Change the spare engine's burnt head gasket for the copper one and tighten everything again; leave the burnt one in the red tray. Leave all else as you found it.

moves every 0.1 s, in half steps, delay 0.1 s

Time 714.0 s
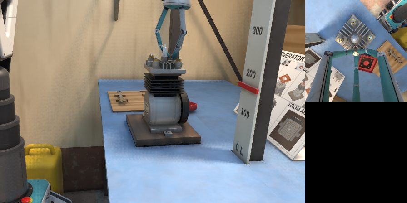C516 R516532478497600494461504592013t500486699i511505699m489507699e457450417

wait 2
R498488502
R498474502
R496448501502500498500e490478498
R491426504504500499500t500501500i501501500m499500500
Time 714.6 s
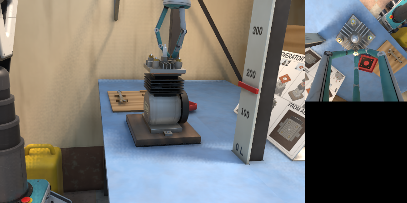C516 R516531478497600494461504592014t500486699i512505699m489508699e457450417

R471412513507500497500t500499500i502502500m498500500
R447412525507500497500
R427430531507500497500t500498501
R418452536507500497500m499500501
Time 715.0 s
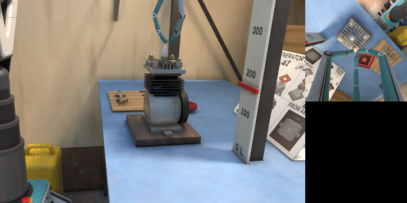C516 R513519479498600497461502592016t500486699i513507699m488507699e454444415

R431472530
R449486523
R471490515
hold
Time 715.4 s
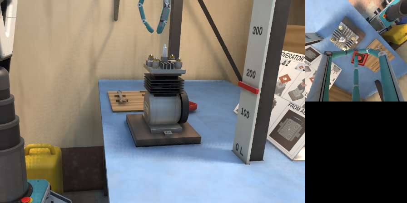C516 R502512485500600500461500592018t500484699i514507699m487508700e450440412

hold
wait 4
R498500502
hold
hold
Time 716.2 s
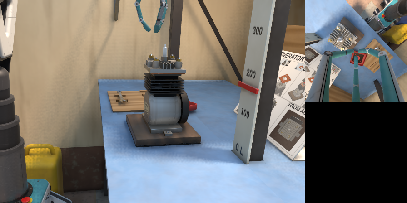C516 R500512485499600500461500592018t500484699i514507699m487508700e450440412

hold
hold
Rt500496502i504503502m496502501
Rt500476506i520512506m480512505
Rt500450505i545526506m455526505
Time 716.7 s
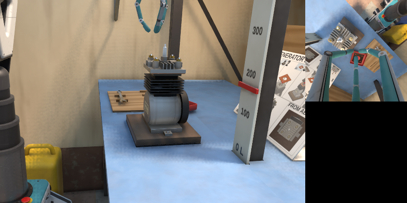C516 R500512485499600500461500592024t500482701i516509700m484509701e450440412

Rt500438499i558534499m441534499
Rt500446494i548528494m452528494
hold
hold
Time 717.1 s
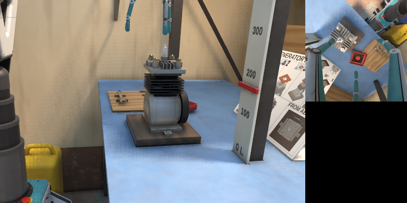C516 R500512485499600500461500592168t500409701i579545701m422545701e450440412

hold
hold
R494498513500488498500t500505500i496497500m505497500
R485502524500474498500t500511500i491495500m510494500
R473510548500446498500t500511500i490494500m510494500
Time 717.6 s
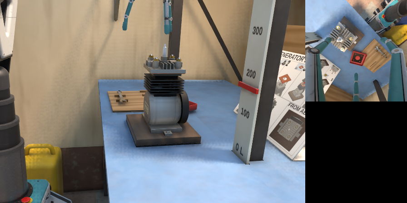C516 R500512486500600500458500591172t500407700i580546700m421546700e450440412

R463522566500418498500t500511500i491495500m510494500e519512528
R454538583501392496500t500511500i491495500m510494500e526518537
R450554593499376496500t500511500i491495500m510494500
R448568594499368494500t500511500i491495500m510495500
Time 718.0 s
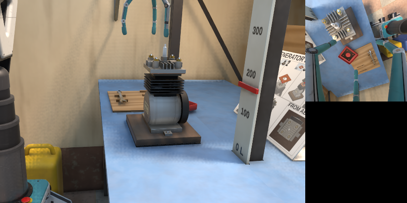C516 R495517496501600500422501563140t500423700i567539700m435538700e453441416

R448576592499364494500t500511500i491495500m510494500
R449582588499364494500t500511500i491495500m510494500
R450586584497362495500t500511500i491495500m510494500e535548553
R452588585495362495500t500511500i491494500m510494500
